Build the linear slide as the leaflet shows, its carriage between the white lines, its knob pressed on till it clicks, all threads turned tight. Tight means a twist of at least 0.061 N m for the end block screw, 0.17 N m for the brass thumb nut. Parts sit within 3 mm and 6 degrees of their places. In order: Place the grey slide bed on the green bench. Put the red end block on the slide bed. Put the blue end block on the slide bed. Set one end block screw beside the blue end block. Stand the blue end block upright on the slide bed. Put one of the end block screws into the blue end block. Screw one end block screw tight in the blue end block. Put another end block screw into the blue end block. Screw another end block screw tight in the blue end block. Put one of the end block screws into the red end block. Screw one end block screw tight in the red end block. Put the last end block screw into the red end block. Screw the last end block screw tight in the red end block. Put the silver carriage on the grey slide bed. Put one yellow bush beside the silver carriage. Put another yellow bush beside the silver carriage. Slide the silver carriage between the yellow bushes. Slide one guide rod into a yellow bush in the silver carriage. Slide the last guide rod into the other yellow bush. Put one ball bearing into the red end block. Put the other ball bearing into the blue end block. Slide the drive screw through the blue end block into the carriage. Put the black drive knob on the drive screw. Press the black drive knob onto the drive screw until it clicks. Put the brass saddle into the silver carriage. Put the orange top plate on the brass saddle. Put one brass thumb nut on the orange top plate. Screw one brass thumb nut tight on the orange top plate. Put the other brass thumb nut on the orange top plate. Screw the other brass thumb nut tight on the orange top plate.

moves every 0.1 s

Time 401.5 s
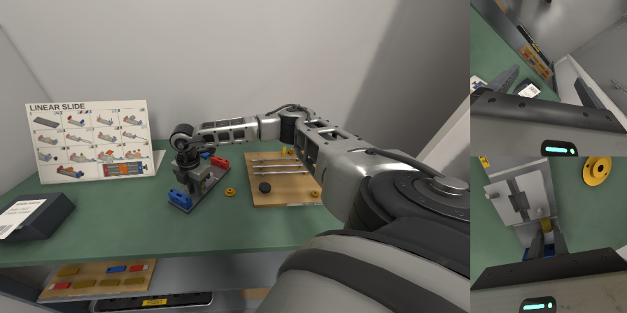C536 R467605342500600500587500451019e539542343 L389538253500600500427500431110e399491182 E457536

hold
hold
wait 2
R498500497
R496500494500500500484
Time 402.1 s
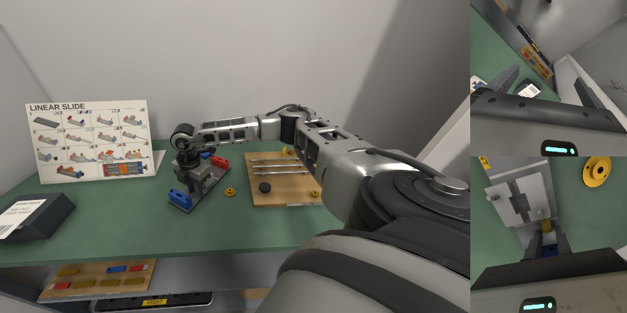C536 R467605342500600500587500451026e539542343 L389538253500600500427500431110e399490182 E457536

R497500495
hold
hold
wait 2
R501500502
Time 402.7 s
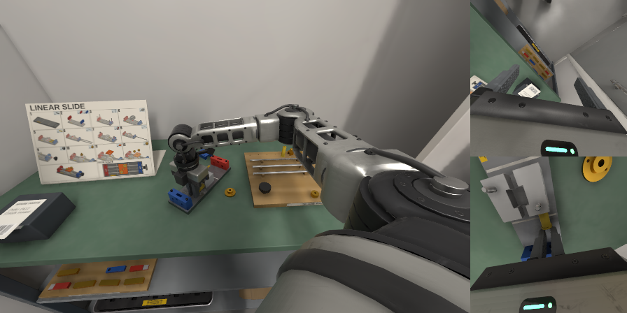C536 R466605340500600500587500451010e538542343 L389538253500600500427500431110e399490182 E457536

R502500504e501497500
R503500504e502497500
R503500504e502496501
R503500504e502498501
